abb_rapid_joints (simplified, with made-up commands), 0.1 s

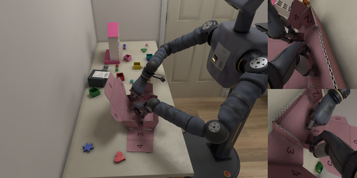R joints 48 33 -63 105 32 -67 -14, 566 -94 61, 44 -33 -83, 41 90 -15, 0, tips 14 41 123, 24 53 124, 6 54 123, -10 43 56, -22 42 51. L joints 57 32 -78 89 71 -41 -45, 558 37 1, 36 0 -93, -2 100 -1, 31, tips 14 -15 107, 16 -80 107, 6 -44 74, -10 -41 66, -22 -39 60. Torso joints 710. Base. Camera 699 831 849, -11 -78 -62, -99 16 -2
T_ROB_R: MoveAbsJ [48.3,32.7,-63.1,105.1,31.9,-66.6,-14.2], v10, fine, tool0;
T_ROB_R: g_MoveTo 0.0;
T_ROB_R: Set_thumb [14.4,41.4,122.9];
T_ROB_R: Set_index [24.3,53.1,124.3];
T_ROB_R: Set_middle [6.3,53.6,123.2];
T_ROB_R: Set_ring [-10.1,42.6,56.0];
T_ROB_R: Set_little [-21.9,42.0,51.1];
T_ROB_L: MoveAbsJ [56.5,32.0,-78.1,88.5,70.6,-41.4,-44.6], v10, fine, tool0;
T_ROB_L: g_MoveTo 31.4;
T_ROB_L: Set_thumb [14.2,-15.4,107.1];
T_ROB_L: Set_index [15.7,-79.8,107.4];
T_ROB_L: Set_middle [6.0,-43.8,74.3];
T_ROB_L: Set_ring [-9.7,-40.5,66.3];
T_ROB_L: Set_little [-21.6,-39.4,59.9];
Set_torso [710.1];
Set_base [0.0,0.0,0.0];

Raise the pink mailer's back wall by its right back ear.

T_ROB_R: MoveAbsJ [45.0,33.0,-64.1,108.1,25.0,-66.0,-8.8], v200, fine, tool0;
T_ROB_R: Set_thumb [20.9,78.6,99.9];
T_ROB_R: Set_index [19.1,34.2,113.5];
T_ROB_R: Set_middle [4.9,37.5,114.4];
T_ROB_R: Set_ring [-10.2,42.8,55.6];
T_ROB_R: Set_little [-21.5,42.1,51.3];
T_ROB_L: MoveAbsJ [54.9,31.2,-78.7,85.4,71.6,-39.8,-46.9], v200, fine, tool0;
T_ROB_L: g_MoveTo 37.7;
T_ROB_L: Set_thumb [23.2,-11.4,109.1];
T_ROB_L: Set_index [14.7,-83.8,111.3];
T_ROB_L: Set_ring [-9.7,-40.6,66.3];
T_ROB_L: Set_little [-21.4,-39.4,60.0];
Set_torso [709.1];
